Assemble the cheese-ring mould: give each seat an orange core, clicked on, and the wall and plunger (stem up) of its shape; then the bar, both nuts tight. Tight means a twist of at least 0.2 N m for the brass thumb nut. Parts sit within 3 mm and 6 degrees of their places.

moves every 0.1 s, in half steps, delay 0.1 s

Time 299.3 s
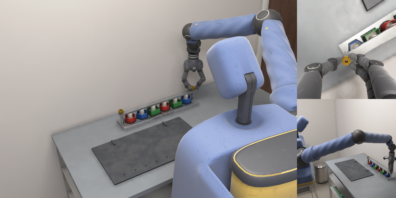C530 R552734672500600500401500512016t500477676i515515678m485516678e620618587

Rt500523490i500483492
Rt500525488i500481491m500480491
Rt500528487i500479490m500478490
R499496497501504498500t500530485i500478489m500476489
R499496497501516498500
R499496497500528500500m500477489
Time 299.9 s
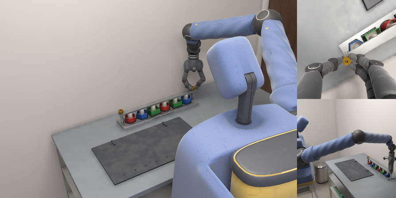C530 R552734672500600500401500517014t500478676i515515677m485515677e620618587

R499496497500534500500
R499494497500534500500
R499494497500536500500
R500494500500536500500
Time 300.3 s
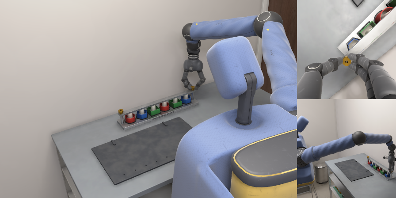C530 R552734671500600500409500540013t500479675i515513676m485516678e621621588

R500494500500526500500t500529486i500481491m500475488
R500494500500518500500
R502494501500514500500
R502494501500514500500
